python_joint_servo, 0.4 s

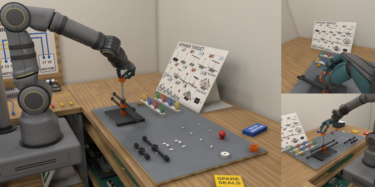R joints 12 -13 5 131 58 46 -27, 411 104 196, -10 67 -73, 99 0 -14, 9, tips 12 29 104, 20 49 104, 5 53 105. Torso joints 491. Base. Camera -5 -1045 487, 38 88 -29, 91 -41 -4
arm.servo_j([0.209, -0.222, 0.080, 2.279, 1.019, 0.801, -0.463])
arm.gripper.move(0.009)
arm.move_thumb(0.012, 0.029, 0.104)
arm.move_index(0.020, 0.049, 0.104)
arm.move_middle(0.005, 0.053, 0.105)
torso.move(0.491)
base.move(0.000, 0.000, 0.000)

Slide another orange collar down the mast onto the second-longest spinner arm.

arm.servo_j([0.204, -0.211, 0.077, 2.293, 1.038, 0.785, -0.493])
arm.gripper.move(0.000)
arm.move_thumb(0.014, 0.044, 0.098)
arm.move_index(0.019, 0.045, 0.102)
arm.move_middle(0.005, 0.046, 0.102)
